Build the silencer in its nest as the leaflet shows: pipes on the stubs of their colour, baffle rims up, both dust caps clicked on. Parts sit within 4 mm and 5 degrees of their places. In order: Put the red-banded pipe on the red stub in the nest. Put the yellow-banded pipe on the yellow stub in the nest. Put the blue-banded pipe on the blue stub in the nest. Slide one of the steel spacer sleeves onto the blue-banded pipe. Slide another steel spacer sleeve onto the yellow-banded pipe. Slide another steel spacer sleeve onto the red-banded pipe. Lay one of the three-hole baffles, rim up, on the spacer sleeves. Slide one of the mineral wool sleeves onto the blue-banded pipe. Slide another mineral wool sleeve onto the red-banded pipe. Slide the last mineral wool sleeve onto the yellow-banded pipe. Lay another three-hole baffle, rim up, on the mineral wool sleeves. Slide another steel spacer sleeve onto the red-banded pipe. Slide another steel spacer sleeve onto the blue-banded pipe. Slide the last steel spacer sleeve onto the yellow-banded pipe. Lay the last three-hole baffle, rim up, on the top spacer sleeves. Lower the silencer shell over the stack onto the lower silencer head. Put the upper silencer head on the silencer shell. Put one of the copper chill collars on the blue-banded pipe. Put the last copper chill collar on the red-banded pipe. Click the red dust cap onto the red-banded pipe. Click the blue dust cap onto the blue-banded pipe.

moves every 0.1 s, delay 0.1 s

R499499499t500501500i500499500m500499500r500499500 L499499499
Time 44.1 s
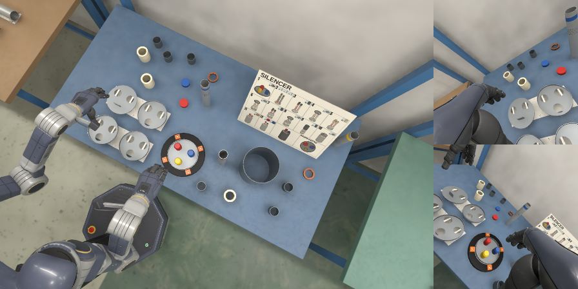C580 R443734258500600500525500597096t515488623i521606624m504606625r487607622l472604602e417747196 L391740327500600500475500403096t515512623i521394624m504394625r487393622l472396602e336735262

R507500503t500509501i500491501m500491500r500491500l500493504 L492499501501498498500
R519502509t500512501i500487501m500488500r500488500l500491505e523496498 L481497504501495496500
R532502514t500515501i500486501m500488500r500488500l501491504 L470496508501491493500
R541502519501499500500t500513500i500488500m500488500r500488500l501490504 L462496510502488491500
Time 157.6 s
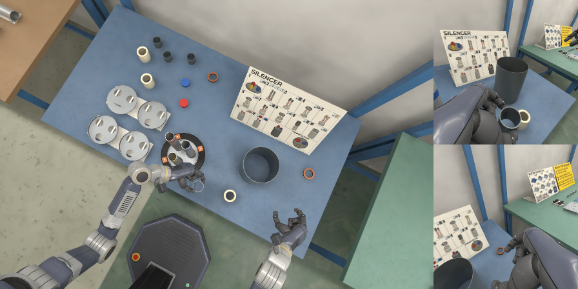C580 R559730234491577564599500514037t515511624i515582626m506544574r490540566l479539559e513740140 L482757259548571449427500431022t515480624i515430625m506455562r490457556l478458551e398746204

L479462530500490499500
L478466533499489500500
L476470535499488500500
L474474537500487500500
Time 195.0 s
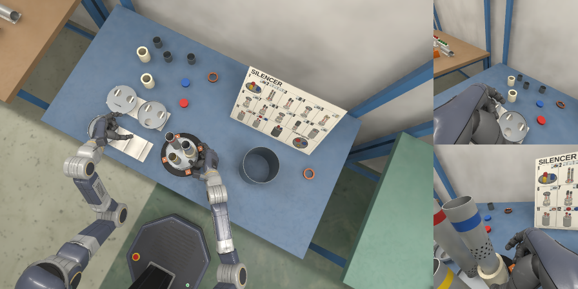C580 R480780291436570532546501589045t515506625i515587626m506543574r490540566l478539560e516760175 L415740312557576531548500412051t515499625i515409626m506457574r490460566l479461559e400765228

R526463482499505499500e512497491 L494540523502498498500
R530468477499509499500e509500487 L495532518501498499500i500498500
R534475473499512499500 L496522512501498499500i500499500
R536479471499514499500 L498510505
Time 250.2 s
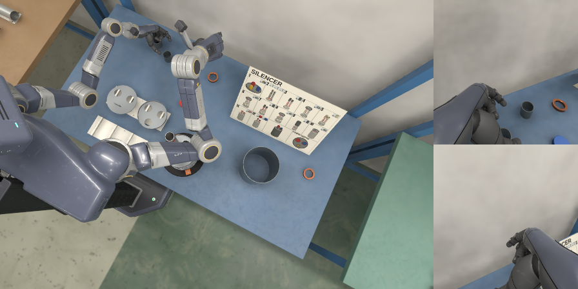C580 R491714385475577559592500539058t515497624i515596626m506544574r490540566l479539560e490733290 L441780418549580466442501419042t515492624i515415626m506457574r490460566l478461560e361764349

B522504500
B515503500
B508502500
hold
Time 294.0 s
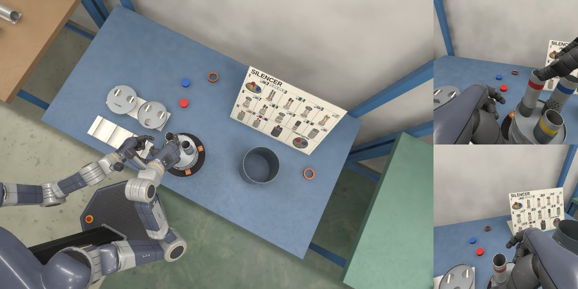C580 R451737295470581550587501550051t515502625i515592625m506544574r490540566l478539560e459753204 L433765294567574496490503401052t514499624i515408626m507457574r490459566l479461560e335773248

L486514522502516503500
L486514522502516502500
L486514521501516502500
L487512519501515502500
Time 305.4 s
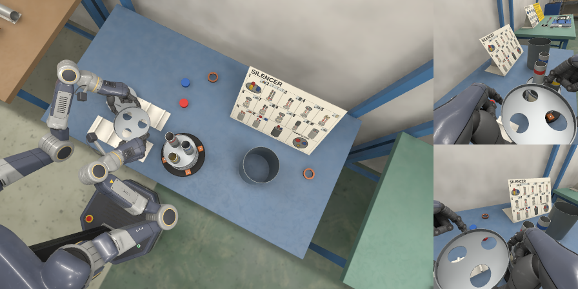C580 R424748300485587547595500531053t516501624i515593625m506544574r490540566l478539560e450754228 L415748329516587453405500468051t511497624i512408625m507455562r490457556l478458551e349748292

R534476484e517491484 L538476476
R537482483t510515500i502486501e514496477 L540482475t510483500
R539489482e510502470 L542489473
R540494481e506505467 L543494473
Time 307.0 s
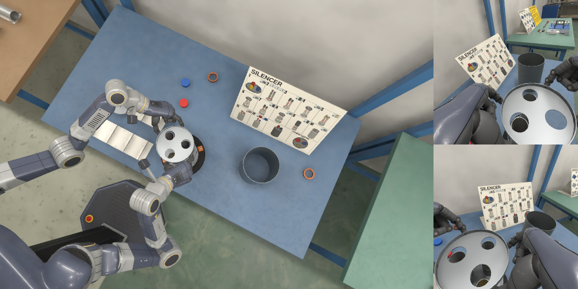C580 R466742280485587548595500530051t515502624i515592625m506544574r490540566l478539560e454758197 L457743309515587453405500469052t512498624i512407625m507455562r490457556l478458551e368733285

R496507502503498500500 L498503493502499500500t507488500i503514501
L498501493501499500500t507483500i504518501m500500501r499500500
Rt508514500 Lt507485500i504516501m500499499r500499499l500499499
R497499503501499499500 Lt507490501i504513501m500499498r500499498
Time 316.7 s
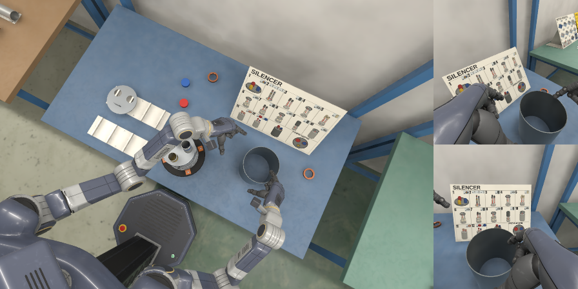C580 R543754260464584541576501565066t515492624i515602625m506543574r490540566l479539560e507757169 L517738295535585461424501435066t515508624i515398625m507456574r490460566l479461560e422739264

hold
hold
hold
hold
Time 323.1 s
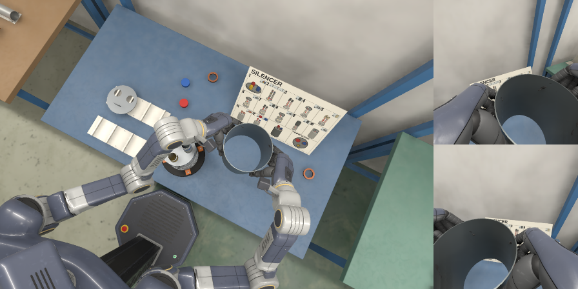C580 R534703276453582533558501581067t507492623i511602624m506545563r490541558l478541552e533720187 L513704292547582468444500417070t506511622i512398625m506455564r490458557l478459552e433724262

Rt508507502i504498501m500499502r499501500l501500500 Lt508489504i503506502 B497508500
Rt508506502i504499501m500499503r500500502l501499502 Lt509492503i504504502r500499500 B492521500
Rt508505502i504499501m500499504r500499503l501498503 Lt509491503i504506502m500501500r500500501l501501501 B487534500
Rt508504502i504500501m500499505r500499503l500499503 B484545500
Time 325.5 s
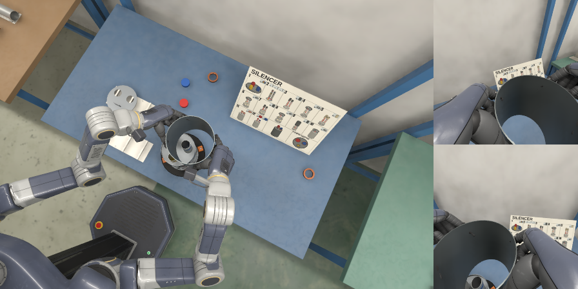C580 R490703282454582534560500580069t507491623i513604624m506545565r490541558l479541553e492721193 L469703298547582467442500418069t505510622i512398624m506455563r490457556l478458551e391725268

R451497511500505499500t508510503i502494502m500500501r500501500l500500499 L468495503501509500500
R454499511500504500500t508508503i502496502 L470497503501508499500
R465503508500503500500t508506502i502498501m500499502l501500500e500497510 L480502499500506499500
R478509505t508505502m500499503r500499501l501499502e499502504 L492508494500504500500
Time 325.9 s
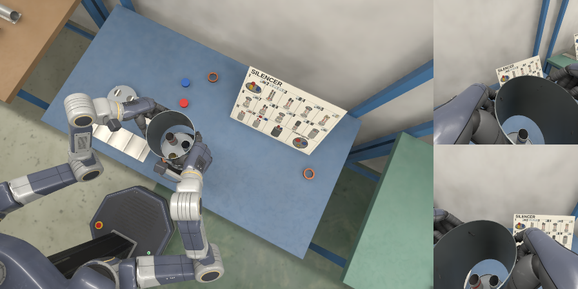C580 R474703285457582538567500575069t507491623i514604624m506545565r490542559l478541553e492721196 L455703303544582463436500424069t505510622i511398624m506455563r490457556l478458551e387728273

R487508503i501499501m500499504r500499502 L500507491
Rt508504502m500499505r500499503l500499502 L504501490501503500500
R491499503l500500502
Rt507509503i501494502
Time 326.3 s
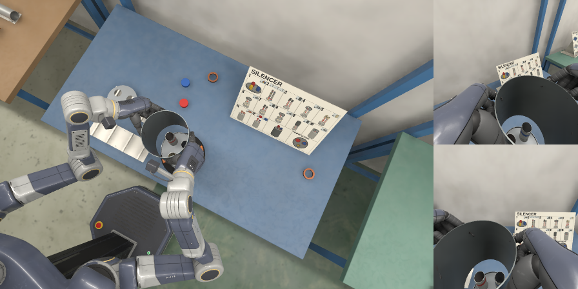C580 R471706286458582539568500573069t508490623i514605624m506544566r490541561l479540555e492722196 L452707304543582461434499425069t505510622i511398624m506455563r490457556l478458551e385731273

Ri501495502m500501502r500500499l500501499 L502496491
R490503504t507508503r500500498 L503502491
R491511504498499500500i501496501m500501501 L504510490499502500500t510482505i504515504m500500499
R492518504497499500500 L504517490498502500500
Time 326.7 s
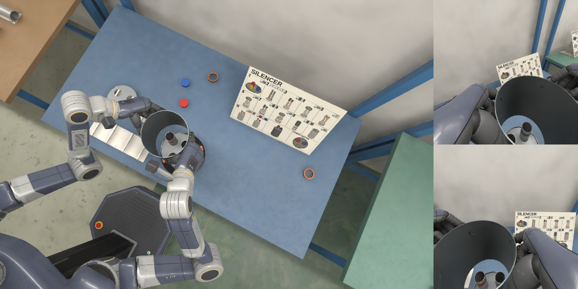C580 R470707286458582539568500573068t508491623i514604624m506544566r490541561l478540555e491723196 L451708304543582461434499425069t505510622i511398624m506455563r490457556l478458551e385732273

R492521504t507512504i501491503m500500501r500501499l500500499 L504520490
R492524504499499499500t507511503i501492502m500500499r500501498l500501498 L504523490499502499500
R491526503t507509503i501495502e494516495 L504524490t510483505i504513504
R491525503t508508503i502497501 L504522490t510484504i504512503
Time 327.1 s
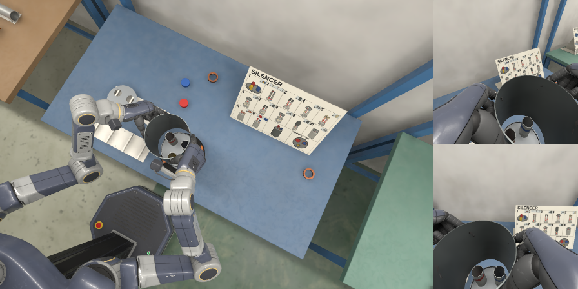C580 R471717286457583536568503573069t507490623i514603624m506544566r490542559l478541554e489730194 L452718304543581459434496425069t505510622i511398624m507454563r490457556l478458551e382739271

R491521503t508507503i502498501m500499502r500500501l501499501 L504518490t510485504
R491514503t508508503i502495502m500499503r500499502l501499502 L503511490t510488504i504509503
Rt508514504i502491503m500500502r500499501 Lt510489504i504507503
Rt507519504i502487503m500501500r500500499l500500499 Lt510492504i504504502m500501501
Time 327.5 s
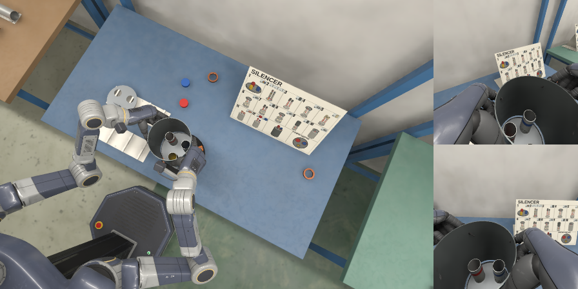C580 R471727286457583536568503573069t508490623i513604624m506544565r490542560l479540554e486737190 L452728304543580459434496425069t505510622i511399624m507454562r490457556l478458551e379746268

Rt507515504i501490503m500501499r500501497 Lt510493503i504503501m500501502r500500501l501501501
Rt508510503i502494502m500501498l500501498 L504496491t510492503i504505502m500501504r500501502l501501502
R491499503t508507503i502496502m500500499 Lt509486504i503511503m500501503
R491500503t508507502i502497501m500499501r499500501l500500501 L504497490t509486505m500500501r499500500l501500500
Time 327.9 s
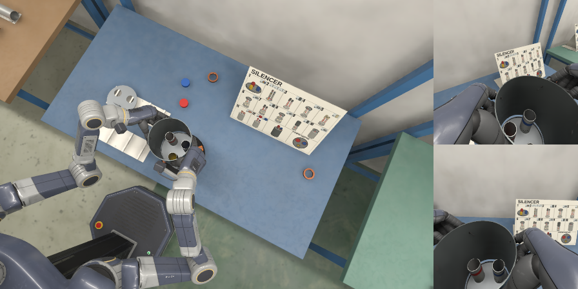C580 R471727286458583536568503573069t507491623i513603624m506545564r490542558l478541553e486737190 L452728304543580459434496425070t506511622i512397624m507455564r490457557l478459552e379746268

R491502503t508506503i502498501m500499503r499499502 L504500490501502500500t509488505i503509503m500500499r500499499l500499499
R491504503 L504503490t510490505i504507503r500499498
R491504503m500499504r500499502l501499502 L504503490t509492503i504506502r500500499
R491503503t508508503i502496502m500499504r500500502 L504501491t509494503i504504502m500501501r500501501l500501501
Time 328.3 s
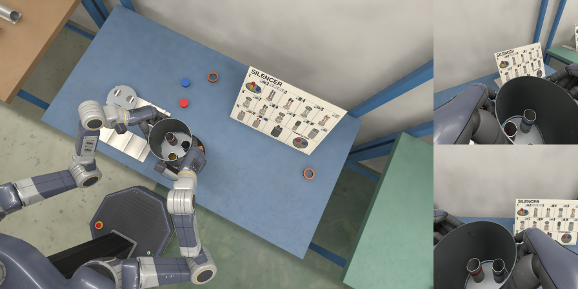C580 R471728286458583536568503573070t507490623i514604624m506545565r490541559l478541554e486738190 L452729304543580459434496425069t506510622i511397624m507455564r490457557l478458552e378747268

Rt507513504i501491503r500500501 Lt509492503i504506502m500501502r500501502
Rt507518504i501486504m500500501r500501498l500501499 Lt508487504i503510503r500500501
Ri501486504m500500499l500501498 Lt508486504i503511503m500500501l501500500
R491504503m500501498r500501497 L504502491t508484505i503514504m500500499r500499499l501499499
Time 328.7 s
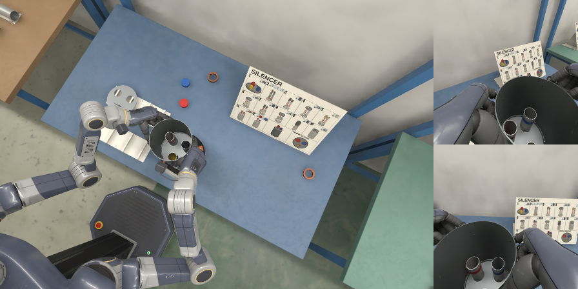C580 R471729286458583536568503573068t507491623i514604624m506544566r490541560l479540555e485739190 L452730304542581459434496425069t506510623i512397624m507455564r490458558l478459553e378747268

R491513504t508516504i502488503r500501497l500501498 L504511491t509488504i503510503r500499498
R491519504t508512503i502492502m500500498l500501498 L504517492t509491503i503507502
R491520503t509510503i503495502e493510497 L504518491t509490504i503508503
R491520503t509509503i503498501m500500501 L504518491t509486504i503510503
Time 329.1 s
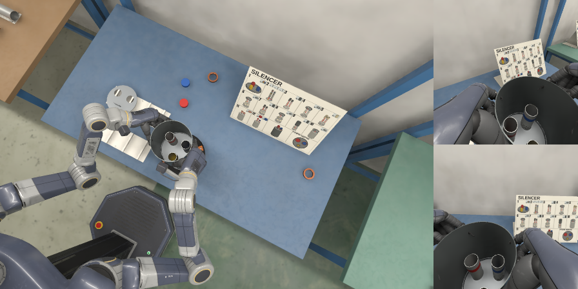C580 R471735286458583536568503573068t506490623i512602625m506545564r490543557l478542552e483743188 L452736304542581459434496425070t506511622i512398624m507455563r490457557l479458552e376751266

R491520503t509508503i503499501m500499502r500499502l501499501 L504518491t508481505i503514504
R490520503t509507503i503500501m500499504r500499503l501499502 L503518491t508480505i503516504l500500499
R490521503t509506502i502500500m500499505r500499504l501499503 L504518491t509483505i504514504
R491521503t509505502i502500500m500499505r500499503l501499503 L504518491t509488504i503510503m500500499
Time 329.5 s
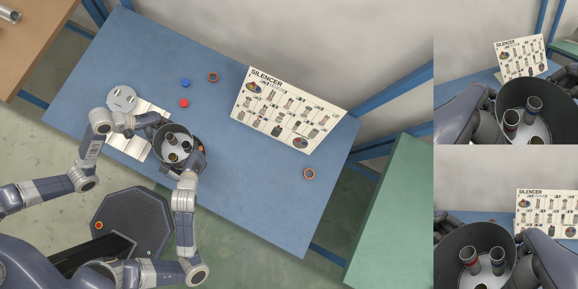C580 R471745286458583536568503573069t506490623i513603624m506545564r490542558l478541553e478749185 L452746304542581459434496425068t506510623i512398624m507455564r490457556l479458551e372756263

R491521503t509504502m500499505r500499503l500499503 L504519491t509487504
R491521503i502500500m500500506e491509497 L504518491t509489504i503508503
R491520503r500500502l500500502 L504518491t510492503i504506502
R491520503i502501500 L505517491t509492503m500501501l500500501
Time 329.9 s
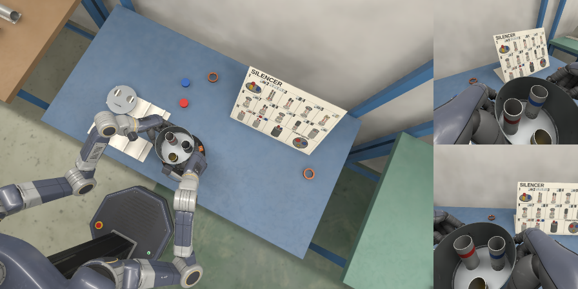C580 R471755286458583536568503573068t507490622i513603624m506543566r490541562l478540556e473755182 L452756304542581459434496425069t505510623i511398624m507455563r490457556l478458551e368760261

R491521503m500501505 L505517491i504506502r500500501
R491517503r500500501 L504513491t509493503i503505502m500501502
R491512503t507503502 L504508490t509495503i503504502m500501502r500501502l501501502
R491508503t507504502i501499501m500500504 L505504491t509496502i503503501m500501503r500501502l501501502
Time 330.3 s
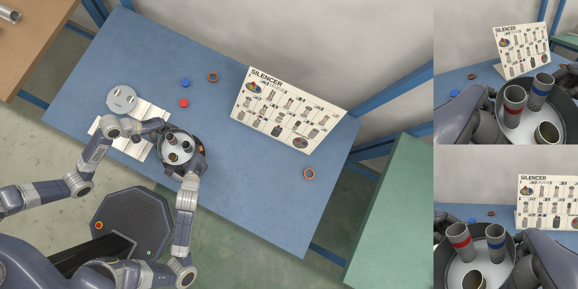C580 R471764286458583536568503573069t508490623i514604624m506543568r490541563l478540557e467760179 L452765304542581459434496425069t506510623i512396624m507455564r490457557l478458552e364763258

R490506503t507506502i501497501m500500502r500500499 L505503491t509497502i503503501m500501504r500501503l501501503
R490506504t507511503i501492502m500500501r500500498l500500498 L505503491t508491504i503508503r500501503
R490508504t507513503i501490503m500501498r500500497 L504504490t508485505i503514504m500500502r500500501l500500501
R490506504t507510503i501493502m501500497r500500497l501501498 L505503490t508482504i503517504m500499500r499499498l500500498
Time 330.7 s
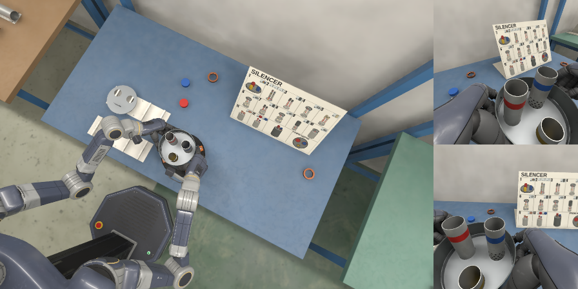C580 R471767286458583536568503573068t508491623i514604624m506544569r490541563l478540557e464761178 L452769304542581459434496425069t507510623i513396624m507456566r490458560l479460555e363764257

R491504503499499500500t507508503i501496502m501500498r500500497l501501498 Lt508483505i503515504m500499499
Rt507507502i501497501r500501498l500501498 Lt507485504i502514504m500500498r500499497l500499498
Rt506506502i501497501m500500501l500500499 L505501491t508489503i503510503m500500498l500499498
Rt506510503i501493502m500500502r500500501 Lt507488504
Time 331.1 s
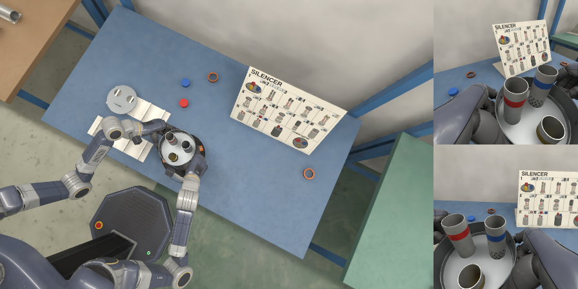C580 R471768286458583536568502573069t508490623i514604624m507544565r490541559l479541554e464762178 L452769304543581459434497425069t507510623i513397624m507455564r490458558l478459553e363764257

R493502502t503505502i501497501m500500501r500500501e503498501 L502501492t503494502i501505502m500500501l501500500
R496502499t500500501i500501500 L499501495t500499500i500499500r500500501l500501501
R500503496t500499499i500502499 L496501499t500501500i500498500
R504502493t500498499m500500499r500500499 L493501503t500502499i500498499
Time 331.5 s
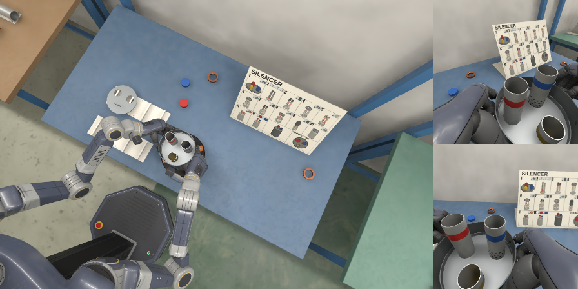C580 R471768286457583536568503574070t508490623i514604624m507544566r490541560l479541554e465761178 L452769304543581459433497425070t507511622i512396624m507455564r490457557l478459552e362765257

R507499492 L491500506
R507498492t501498500m500500501r500499501l500500501 L490499507t502501500i501499500m500500502r500501502l501500502
R505499495t503499501i501504499m500499505r500500502l500500502 L493499505t505500501i502500501m500501505r499500503l501501504
Rt505500501m500500506r500500504 Lt506500501m500501507r500502505l500500503
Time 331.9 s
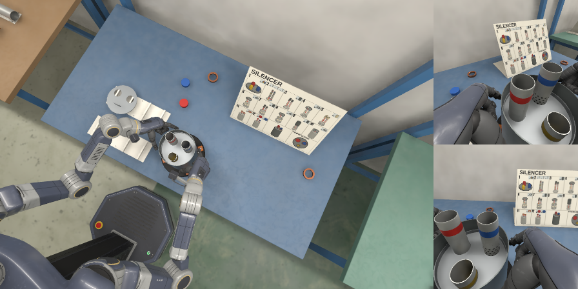C580 R474769283457583536567503574070t509488622i514602625m507544566r490541560l478541554e463761176 L449770306542581459433497426073t507513622i512394623m507455565r490458559l478460553e362765258

Rt505500501m500500506l500500502 Lt505500501i502500501r500501504l500500503
Lm500500504r500502503l500500502
R499499499m500500503r500500502l500500502 Lt502499500i501501500m499500503r500501503l501501503
R502494496 L495493503t501491502i500508502
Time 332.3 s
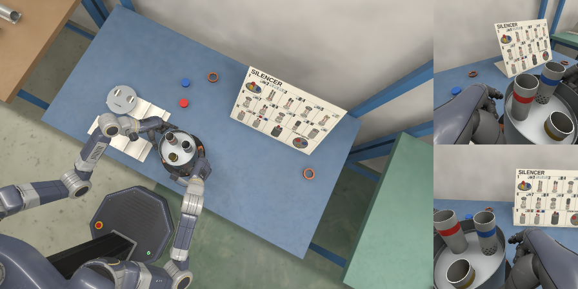C580 R474769283457583536567503574073t514487623i515606624m507544573r490541563l478540557e464761175 L448770306542581458433497426072t514512623i515395624m507456572r490459564l478460557e361765258

R507485492r500500502 L490485508t501483501i500512501m500500501
R511474490500501500500r500499501l500499501 L485475512t500484501i500510500
R513463489500502500500l501499502e521481498 L481467515502499501500t500488500
R514461492501507500500e521481500 L474477518505497502500t500487500i500508499
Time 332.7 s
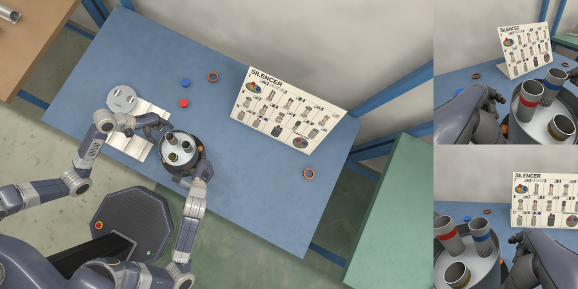C580 R478763280458583536568503573072t515488623i515606624m507544574r490541566l478540558e467759175 L445763310542581459433497426050t515497624i515409626m506456574r490460566l479461559e363763261

R514467496502512500500e515487503 L467499520509495503500t500487500i500511500
R512473499503515501500e510492505 L462515522512494504500t500488500i500512500
R512476500503517501500e508493506 L462520522512494505500t500491500i500512500
R512478501503517500500e508493507 L462522522512494505500t500492500i500512500
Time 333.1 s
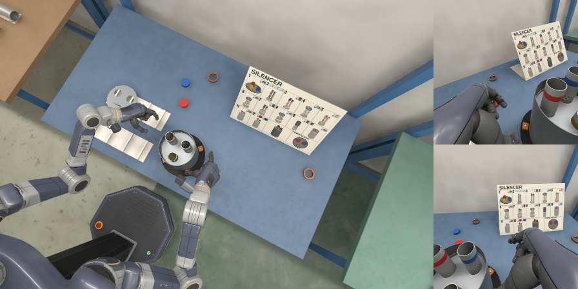C580 R485748278463582545579502561072t515488623i515606624m507544574r490540566l479539560e474753175 L431761319541587472438504422030t515483624i515420626m506456574r490460566l479461559e358765263

R512480501503516500500e508492509 L463522522513494504500t500502500i500502500
R511480501503516500500e509491510 L463522521513494504500t501495499i501507499m500500499r500500499l500500499
R511480501502517501500 L463522521513493505500t500497500i500504500m499500500r500499500l500500501
R511481501502516501500 L462522522512493505500l500500501
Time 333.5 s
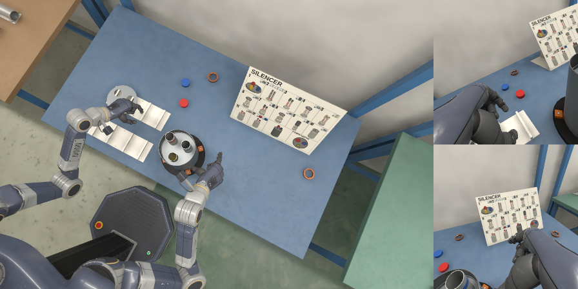C580 R491739279476579556592500539072t515488623i515606624m507544574r490540566l479539560e477749178 L415771330536593494445516418021t515478624i515429625m506456574r490460566l479461559e348771257

R510482501503515500500 L463522522512493504500t500499500i500501500m500500501
R507485501502512500500 L463522522513493504500t501492498i501509498m500500499r500500498l500500498
R505489500501508500500 L463522521513494504500t500499500i499501500m501500500r500501500l501500500
R503494500501505500500 L464522521512494504500
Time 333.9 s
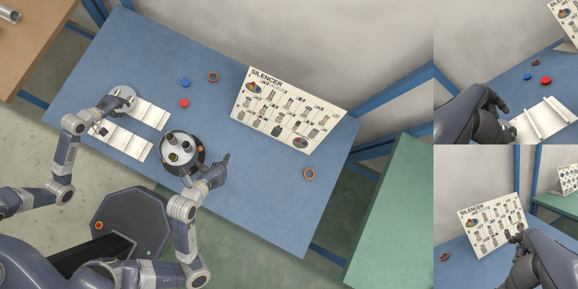C580 R496731280489577563598500518072t515488623i515606624m507544574r490540566l479539560e481745184 L399781341529594515452528417012t515473624i516435625m506456574r490459566l479461560e339775250

R500497500 L466521520512494504500i499496501m500500501r500500501l500500501
L472517516510495504500
L479512512507496503500
L488507507504497501500
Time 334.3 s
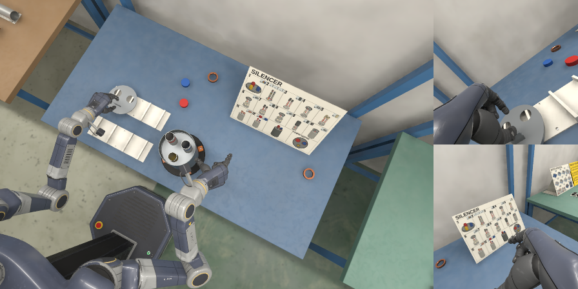C580 R497730280491576564599500513072t515488623i515606624m507544574r490540566l479539560e482744186 L384790351521592533457540419013t515473624i515434626m506457574r490460566l479461560e334776244

L495503502
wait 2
L499499499
hold
Lt500501500i500497500m500500501
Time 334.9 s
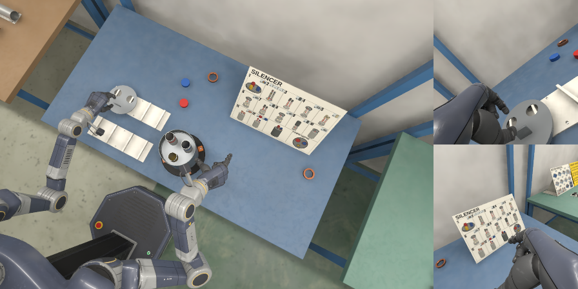C580 R497730280491576564599500513072t515488623i515606624m507544574r490540566l479539560e482744185 L381792353520591537459542419013t515473624i515434626m506456574r490460566l478461560e333777243

Lt500510502i500489502m499502511
Lt500522502i502479502m498487534
Lt500529500i506470499m498457546
Lt500527497m499444537
Lt500519496i506485497m502457515
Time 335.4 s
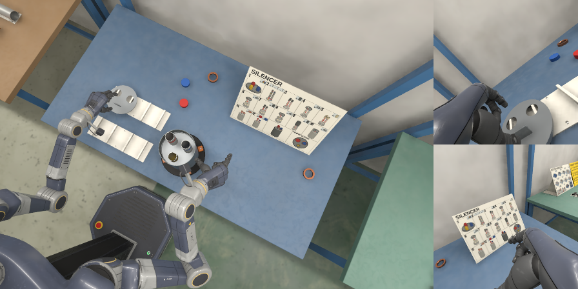C580 R497730280491576564599500513072t515488623i515606624m507544574r490540566l479539560e482744185 L381792353520591537459542419051t515493626i517412628m504443610r490460566l478461560e333777243

Lm502478501
Lt500504499i502497500m502488499
hold
Li500498499m500496500
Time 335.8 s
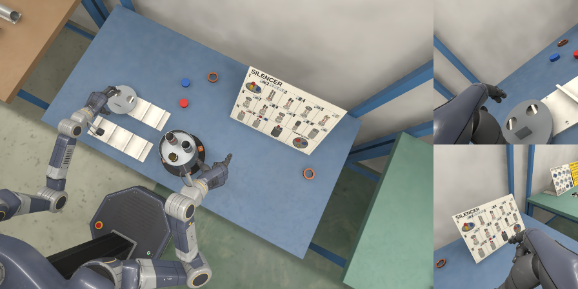C580 R497730280491576564599500513072t515488623i515606624m507544574r490540566l479539560e482744185 L381792353520591537459542419096t515512623i523396625m506398625r490460566l478461560e333777243

hold
hold
hold
hold
hold
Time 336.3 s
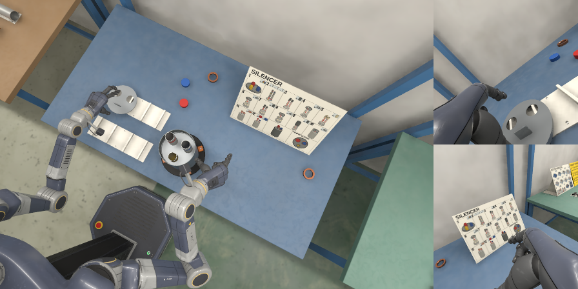C580 R497730280491576564599500513072t515488623i515606624m507544574r490540566l479539560e482744185 L381792353520591537459542419096t515512623i523399626m506394625r490460566l478461560e333777243

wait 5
Lt500487501i501506499m500509500
Lt500483501i501509499m500512500
Lt500485501i500509499m500512500
Lt500487500i500511500m500512500
Lt500486500i500514500m500512500
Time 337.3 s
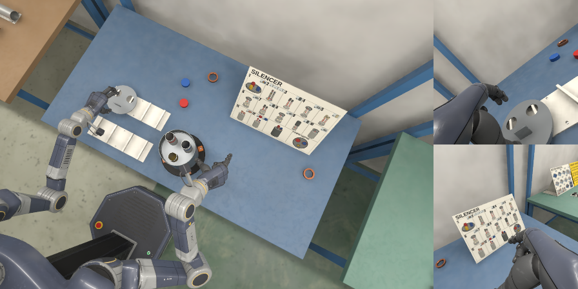C580 R497730280491576564599500513072t515488623i515606624m507544574r490540566l479539560e482744185 L381792353520591537459542419073t515495624i524408625m506407625r490460566l478461560e333777243

Lt500487500i500513500m500512500
Lt500489500i500512500m500512500
Lt500491500i500512500m500512500
Lt500492500i500510500m500512500
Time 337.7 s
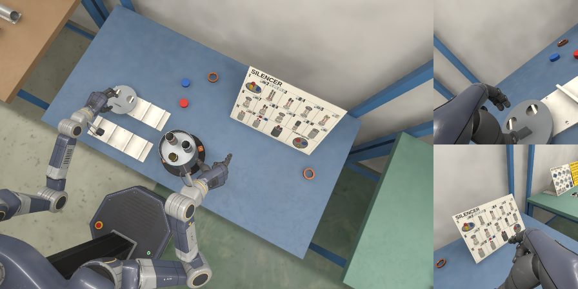C580 R497730280491576564599500513072t515488623i515606624m507544574r490540566l479539560e482744185 L381792353520591537459542419041t515480624i524425625m506422625r490460566l478461560e333777243

Lt500498500i500505500m500505500
Lt500497500i500502500m500505500
Li500501500m500501500
Lt501492498i500504499m500504499r500500498l500500498
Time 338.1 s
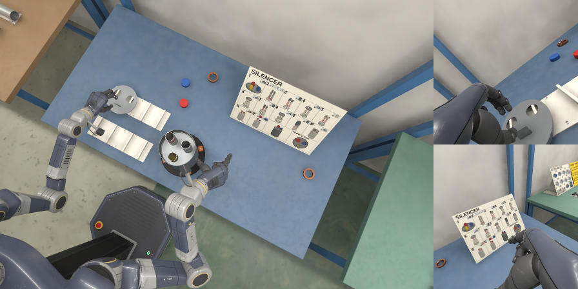C580 R497730280491576564599500513072t515488623i515606624m507544574r490540566l479539560e482744185 L381792353520591537459542419028t515475624i524432625m506431625r490460566l478461560e333777243

Lt500498500i500501500m500501500r499500500l501500500
Lt501493498i500504499m500504499r500500499l501500499
Lt500503501i500498501m500500501r500500501l500500501
hold
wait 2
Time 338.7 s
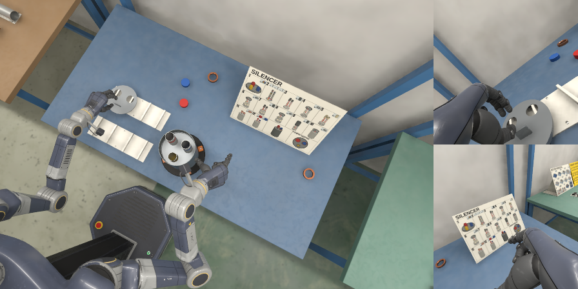C580 R497730280491576564599500513072t515488623i515606624m507544574r490540566l479539560e482744185 L381792353520591537459542419023t515472624i524434626m506434625r490460566l478461559e333777243

L500509500501500500500
L500518501
L500520501
L499518500
